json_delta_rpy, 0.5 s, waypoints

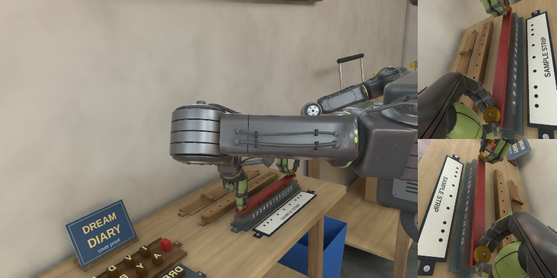R 472 -189 76, 1 0 -100, 36 93 0, 19, tips 14 28 124, 24 63 125, 6 61 125, -10 41 57, -21 40 52. L 469 104 76, 0 0 -100, -53 85 0, 20, tips 15 -30 124, 23 -65 125, 6 -63 124, -10 -42 56, -22 -41 51. Base. Camera -66 756 538, 67 -68 -29, -73 -68 -8

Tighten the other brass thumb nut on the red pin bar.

{"right": {"position": {"x": -1.8, "y": 1.3, "z": -0.2}, "rotation": {"roll": 0.3, "pitch": 0.0, "yaw": -30.4}, "grip": 0.04, "thumb": {"thumb_x": 5.0, "thumb_y": 16.0, "thumb_z": -5.0}, "index": {"index_x": -1.8, "index_y": -9.0, "index_z": -3.0}, "middle": {"middle_x": -0.4, "middle_y": -6.7, "middle_z": -2.6}, "ring": {"ring_x": 0.0, "ring_y": 0.5, "ring_z": -0.4}, "little": {"little_x": 0.1, "little_y": 0.8, "little_z": -0.8}}, "left": {"position": {"x": 0.0, "y": -1.1, "z": 0.1}, "rotation": {"roll": 0.1, "pitch": -0.3, "yaw": -34.2}, "grip": 0.05, "thumb": {"thumb_x": 0.7, "thumb_y": -14.9, "thumb_z": -4.2}, "index": {"index_x": -0.6, "index_y": 5.3, "index_z": -1.4}, "middle": {"middle_x": 0.0, "middle_y": 4.3, "middle_z": -1.5}, "ring": {"ring_x": 0.2, "ring_y": 0.2, "ring_z": 0.1}, "little": {"little_x": 0.8, "little_y": 0.7, "little_z": 0.4}}, "base": {"forward": -0.1, "left": 0.0, "turn_left": 0.0}}
